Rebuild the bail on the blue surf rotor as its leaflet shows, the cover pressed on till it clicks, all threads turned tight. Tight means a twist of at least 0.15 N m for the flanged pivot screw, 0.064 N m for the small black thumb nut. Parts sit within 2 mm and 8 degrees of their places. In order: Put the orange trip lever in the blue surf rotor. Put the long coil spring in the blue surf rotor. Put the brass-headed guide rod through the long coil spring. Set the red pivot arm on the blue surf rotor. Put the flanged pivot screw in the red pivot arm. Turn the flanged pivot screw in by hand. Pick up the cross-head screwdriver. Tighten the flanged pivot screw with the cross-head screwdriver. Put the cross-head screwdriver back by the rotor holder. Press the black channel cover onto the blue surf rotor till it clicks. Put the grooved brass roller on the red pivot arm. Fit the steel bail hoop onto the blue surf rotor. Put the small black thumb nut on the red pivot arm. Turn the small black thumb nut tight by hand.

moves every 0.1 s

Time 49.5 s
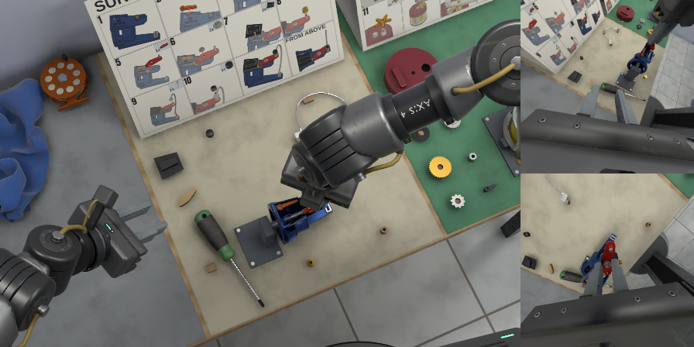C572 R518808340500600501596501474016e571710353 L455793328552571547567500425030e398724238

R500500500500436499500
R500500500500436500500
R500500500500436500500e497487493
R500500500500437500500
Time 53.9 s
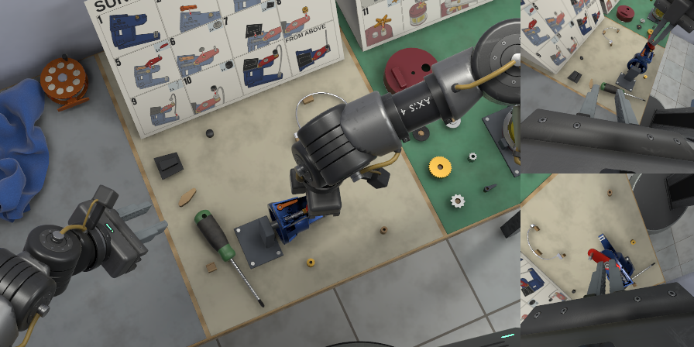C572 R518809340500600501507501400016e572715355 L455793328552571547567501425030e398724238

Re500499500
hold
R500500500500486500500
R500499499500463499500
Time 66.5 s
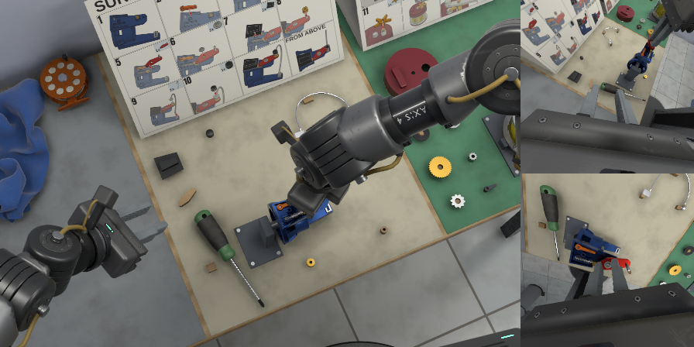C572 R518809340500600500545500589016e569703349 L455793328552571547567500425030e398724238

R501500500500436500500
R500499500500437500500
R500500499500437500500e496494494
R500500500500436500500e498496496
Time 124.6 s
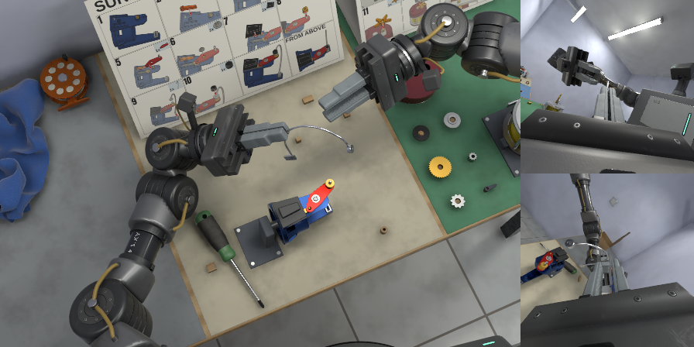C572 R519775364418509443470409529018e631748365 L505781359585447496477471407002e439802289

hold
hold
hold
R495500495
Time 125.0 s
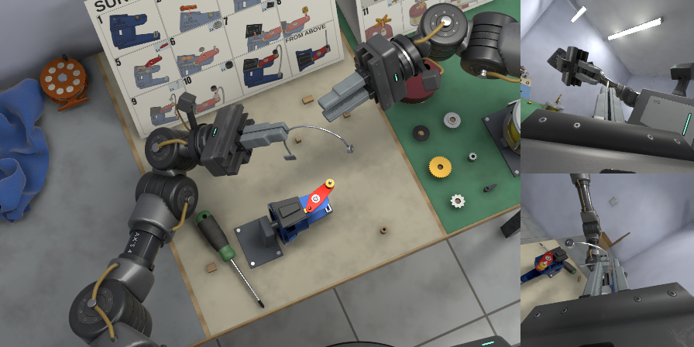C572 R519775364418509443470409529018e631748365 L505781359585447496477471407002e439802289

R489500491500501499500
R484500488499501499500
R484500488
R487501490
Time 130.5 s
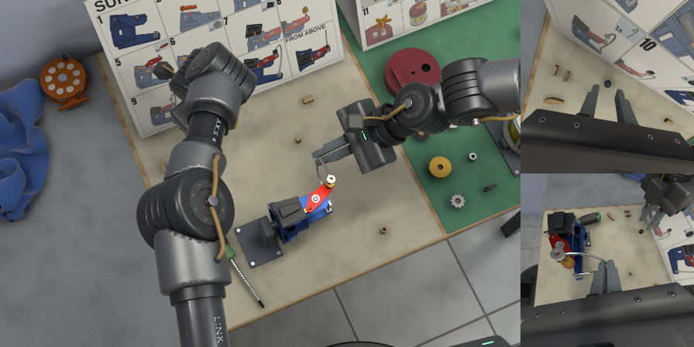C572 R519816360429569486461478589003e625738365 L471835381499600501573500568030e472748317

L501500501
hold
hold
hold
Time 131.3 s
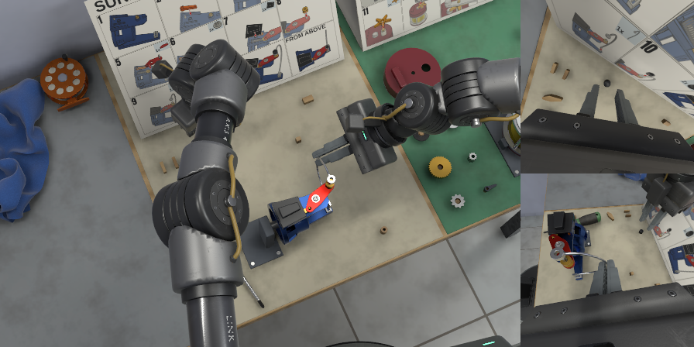C572 R519816360429569486462478590003e625739365 L471834382500600500572500569030e476751318

R499503500499501501500
R500503500
R500503500
R500502500
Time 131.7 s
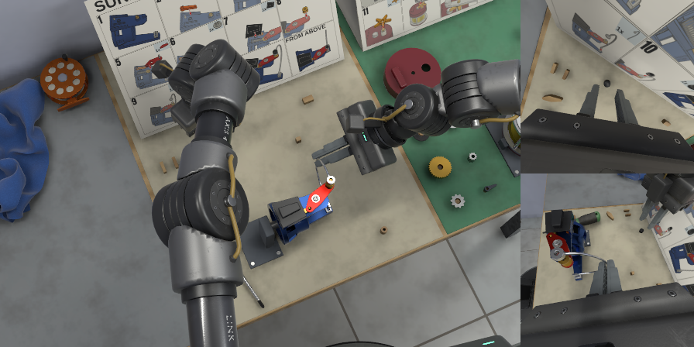C572 R519817360428568486462478590003e625740365 L471834382500600500572500569030e476751318

R500502500
R500503500
R500503500
R500504501
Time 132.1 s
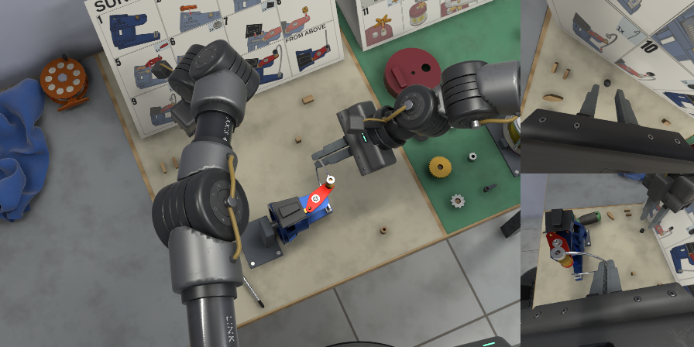C572 R519818359428568486462479590003e625741365 L471834381500600500572500569030e476751318

R500505501
R500506501
R500507502
R500507502
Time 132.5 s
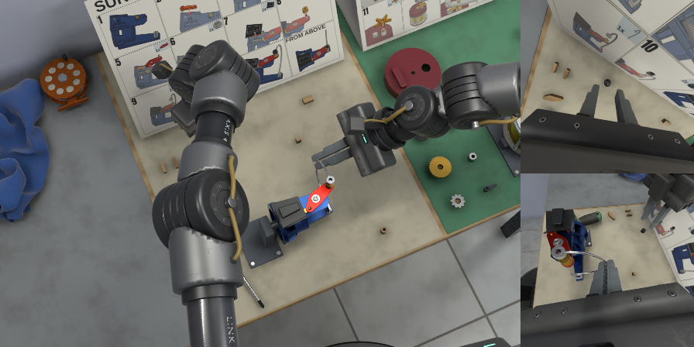C572 R519818359428567485462479590003e625742366 L471834381500600500572500569030e476751318

hold
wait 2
R500503502
R500501502
R500499502
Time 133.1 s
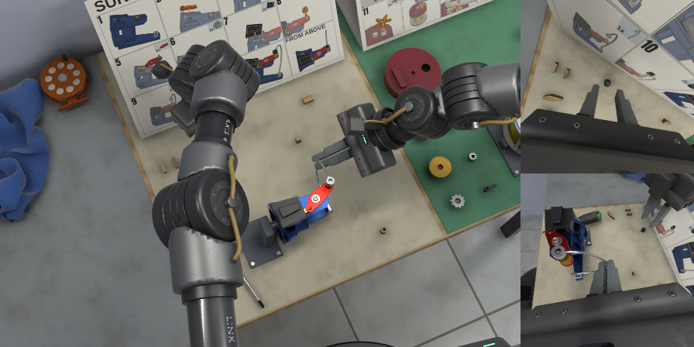C572 R519819359428568486462479590003e625742366 L471834381500600500572500569030e476751318

R500496502
R499495502
R499494501
R499493500500500499500
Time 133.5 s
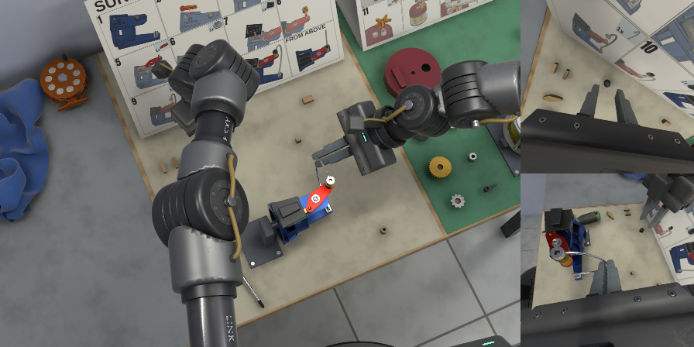C572 R519818360428568486462478590003e625741365 L471834382500600500572500569030e476751318

R500493500501499499500
hold
hold
hold
hold
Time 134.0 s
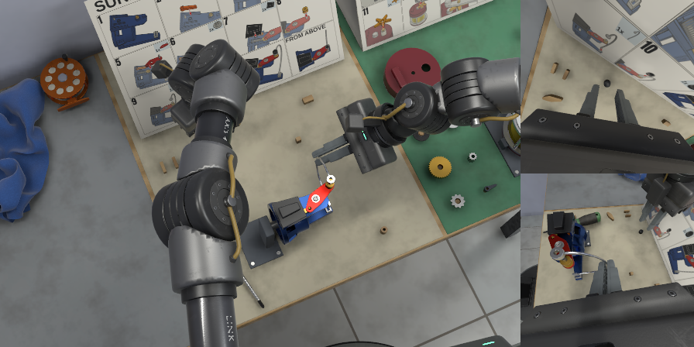C572 R519816360429569486461478589003e625739365 L471834382500600500572500569030e476751318

hold
R500501499499500500500
R500503499499499500500
R500504499499499500500
R500503500
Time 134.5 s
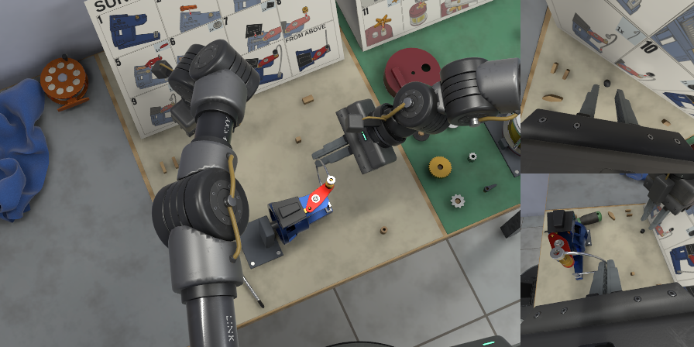C572 R519817359429569485460479589003e625740365 L471834382500600500572500569030e476751318

R500502500
R500502499
hold
hold
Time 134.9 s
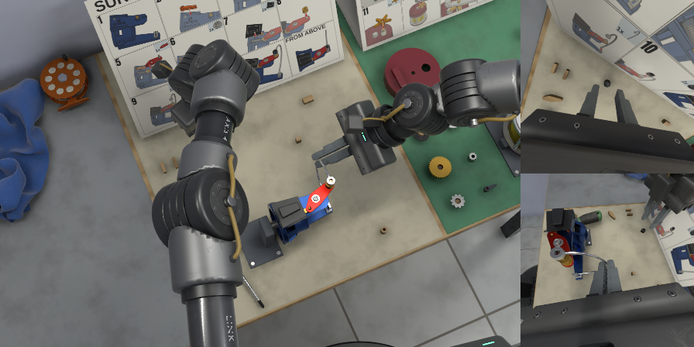C572 R519818359429569485460479589003e625741365 L471834382500600500572500569030e476751318

R500500500
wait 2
R500500500
R500501501501500500500
hold
R500501500
R500501500
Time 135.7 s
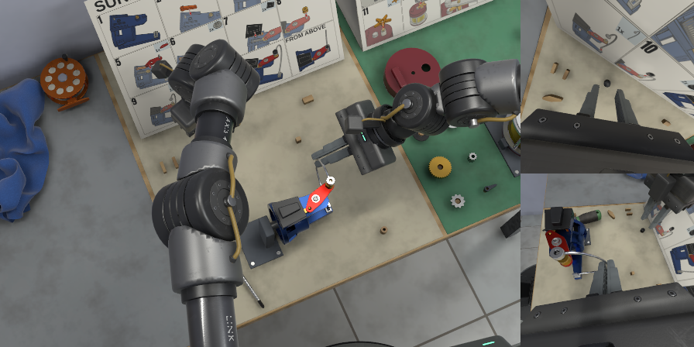C572 R519818360429569486460478589003e625741365 L471834382500600500572500569030e476751318

R500502500
R500502500
R500503499
R500503499
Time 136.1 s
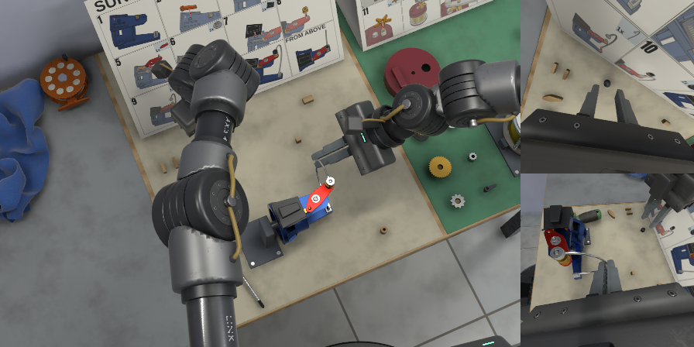C572 R519819360429569486460478589003e624741366 L471834382500600500572500569030e476751318

R500503499
R500503500
R500503500
hold
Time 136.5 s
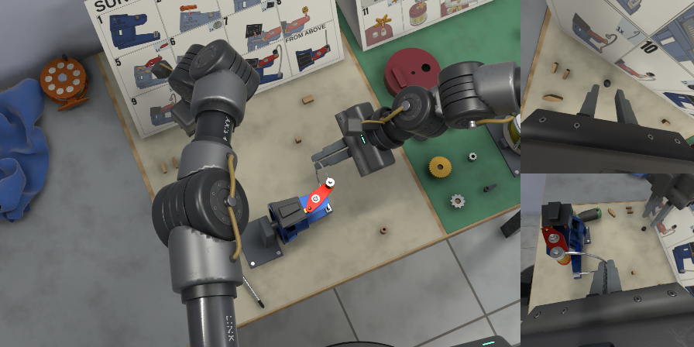C572 R519820360429569485460478589003e624742366 L471834382500600500572500569030e476751318

hold
hold
R500501500500500500513 L500507500
R501500500 L500515500
R504497501 L500520500
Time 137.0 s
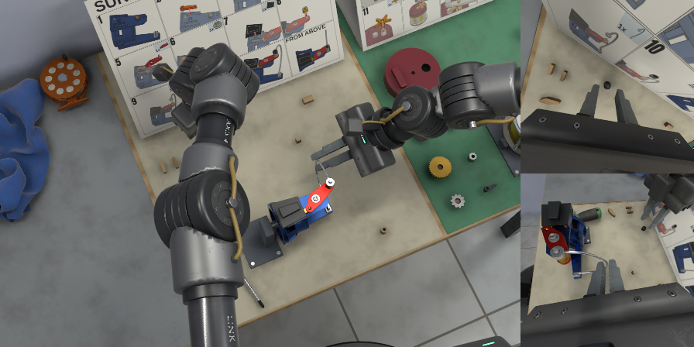C572 R519820360429569486461478589015e624743366 L471838382500600500572500569030e477753318

R507493502 L500519500
R512487502 L500516499
R516484502 L501511499500500501500
R522481506498503499500 L500505500
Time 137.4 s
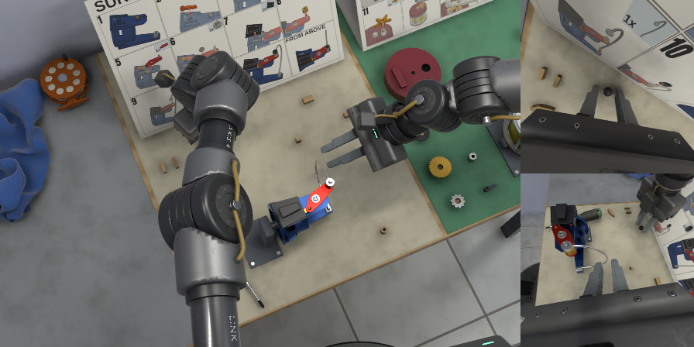C572 R525815361429569486461478589016e629740364 L471844381500600500572500569030e478758318

R529480509497506499514e530486490 L501502500500500500479
R538479512496508499500e538485486
R545480513496508498500
R549480515495508498500 L500500500
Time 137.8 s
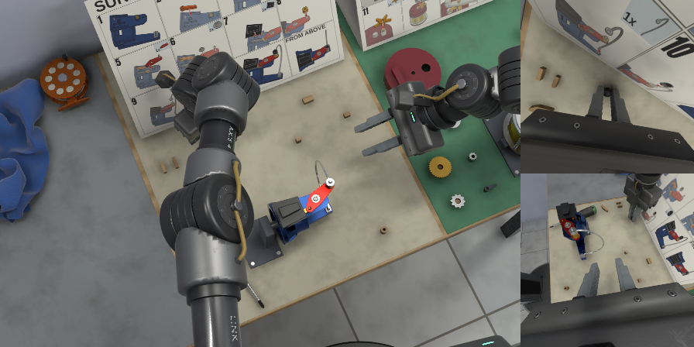C572 R540807365429570490470484594030e644734359 L471844381500600500572500569014e478758318

R550480515495508498500e548502478
R550481516495508499500e547505476
R550482516495507499500e543503475
R550482516495508499500e538500474
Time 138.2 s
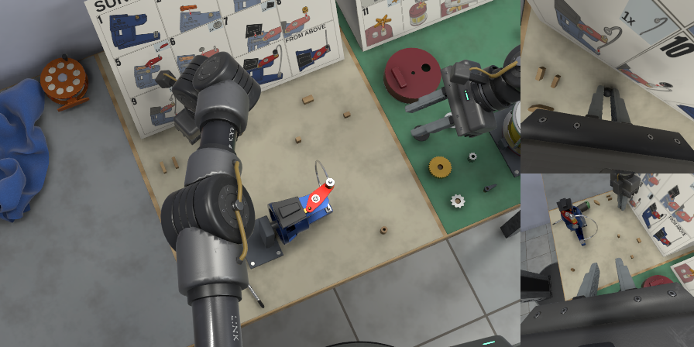C572 R560800372429570492480490598030e662735350 L471844382500600500572500569014e478759318

R550483515495508499500e536501473
R550484515495508499500
R548487515495508499500
R541491513495508499500
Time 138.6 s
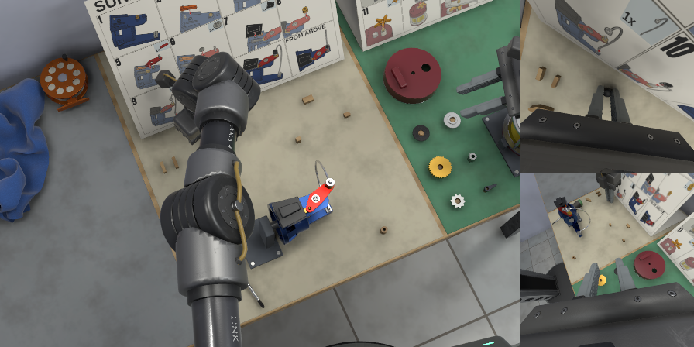C572 R579794377429570496491497600030e676736339 L471844382500600500572500569014e478759318

R531496510496507499500
R517498506497505499500
hold
hold
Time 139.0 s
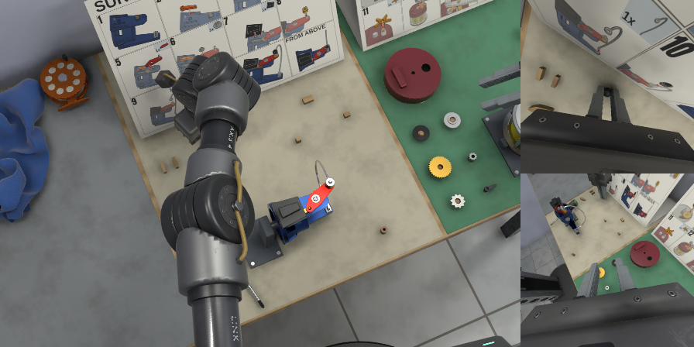C572 R585793380429570497497501600030e680738336 L471844382500600500572500569014e478759318

hold
R500500500
L500499500
L500494500
R500500500 L500486499
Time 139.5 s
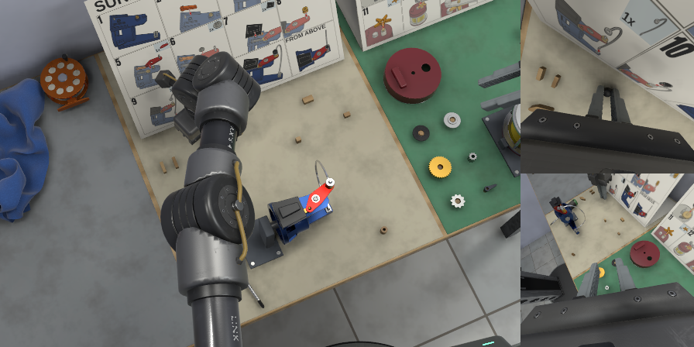C572 R585793380429571497497501600030e680738336 L471844382500600500572500569014e478758318

L501474498500499500500
L504462497
L511453492500499500500
L518448487500498500500
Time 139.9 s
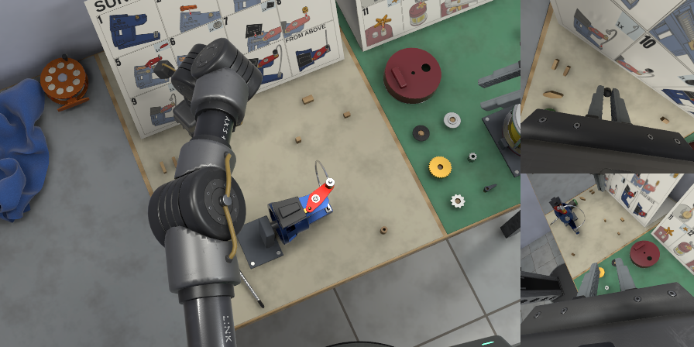C572 R585793380429571497497501600030e680738336 L473831380500600500572500570014e474747318

L527449481499497500500
L533454477499497500500
L539462473499497500500e492460488
L542468471500497500500e495460487
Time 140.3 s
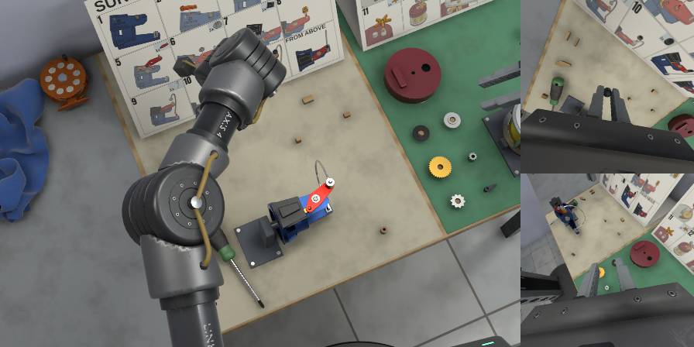C572 R585793380429571497497501600030e680738336 L485812372499600501569500573014e469730313

L545474468499496499500e500465488
L547478467499496499500e504474491
L549482467499496499500e509476492
L549487467499496499500e513480494
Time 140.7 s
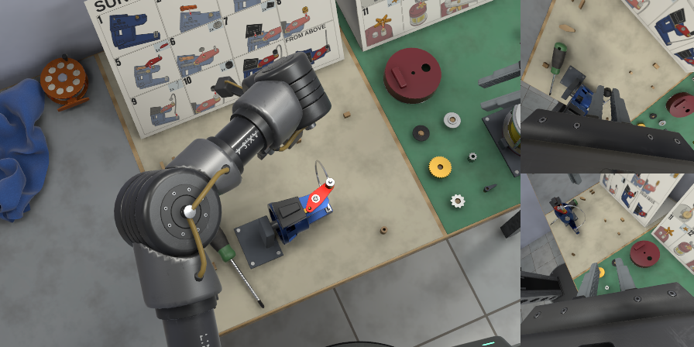C572 R585793380429571497497501600030e680738336 L503803360499600501565500576014e470718309

L548491467499496499500
L545496469499496500500
L537500475500496500500
L526504482500497500500
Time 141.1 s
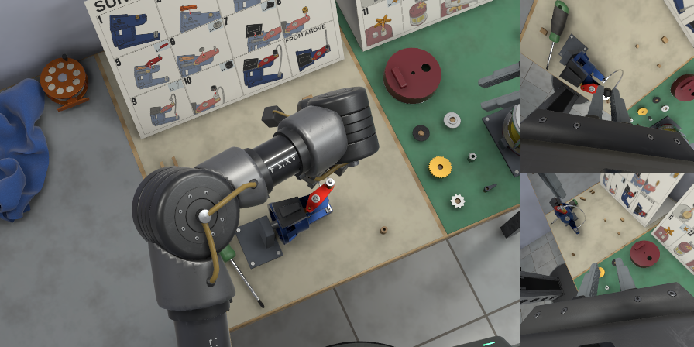C572 R585793380429571497497501600030e680738336 L520800348499600500561500579014e476714308

L514506491
L505506496499499499500
hold
hold
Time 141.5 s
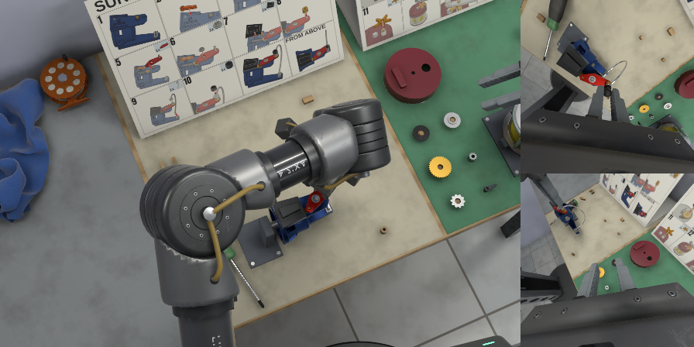C572 R585793380429571497497501600030e680738336 L524802346500600500559500581014e477716309

hold
hold
hold
L500501501
L500502501
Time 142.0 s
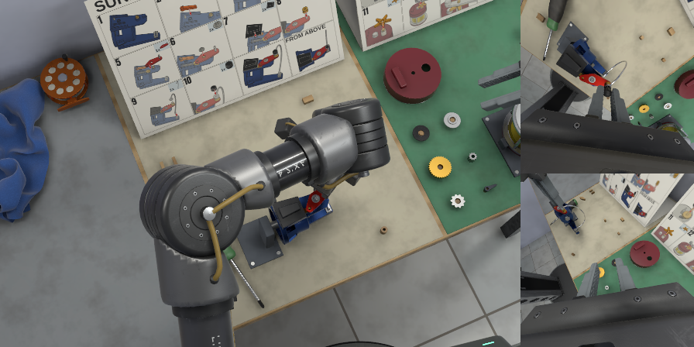C572 R585793380429571497497501600030e680738336 L524803346500600500559500581014e477716309

hold
L500502500
hold
L500502499
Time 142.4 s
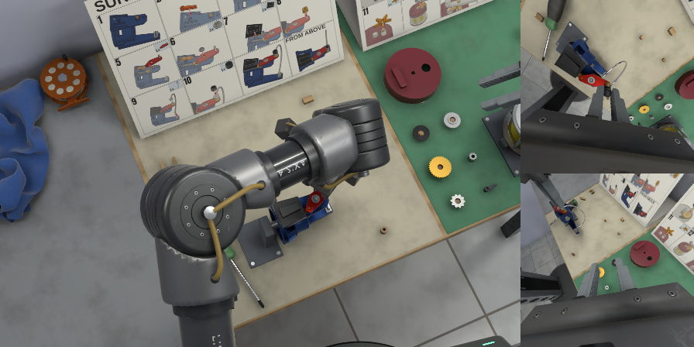C572 R585793380429571497497501600030e680738336 L524803346500600500559500581014e477716310

L500502500
L500502500
L500502500
hold
hold
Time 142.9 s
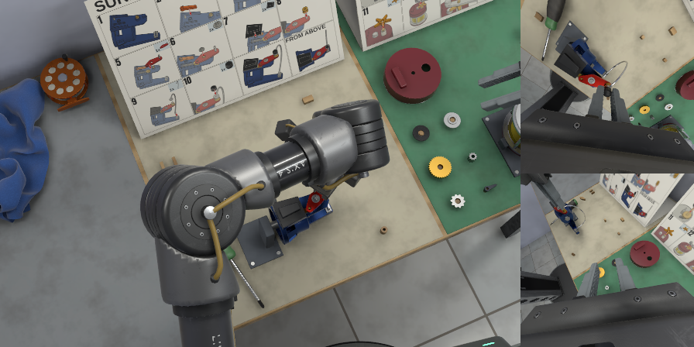C572 R585793380429571498497501600030e680738336 L524804346500600500559500581014e477717310

hold
hold
L500501500500524500500
L500501500500548500500
L500502500500562500500
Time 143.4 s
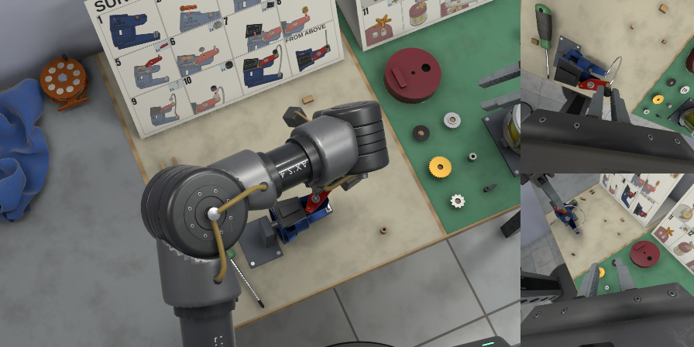C572 R585793380429571498497501600030e680738336 L524804346500600500586500551014e478715309

L500502500500563500500e508485494
L500502500500563500500
L500502501500563500500
L500502501500563500500
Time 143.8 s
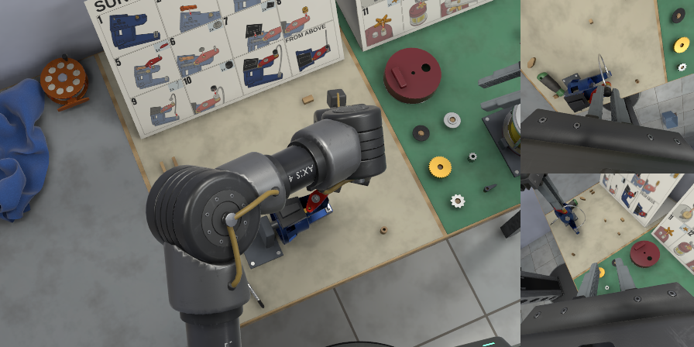C572 R585793379429571498497501600030e680738336 L524804346500600500595500469014e481710307

L500502501500563499500
L500502500500563499500e511487493
L501502500500563500500
L501502500500563500500e509493496
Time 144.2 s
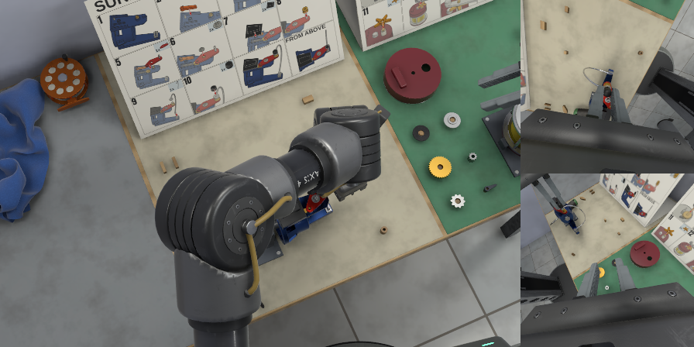C572 R585793379429571497497501600030e680738336 L524804346500600500539500408014e485704304

L501502500500563500500e504498499
L501502500500564499500e500501501
L501502500500560500510e501500500
L501502500499540500506
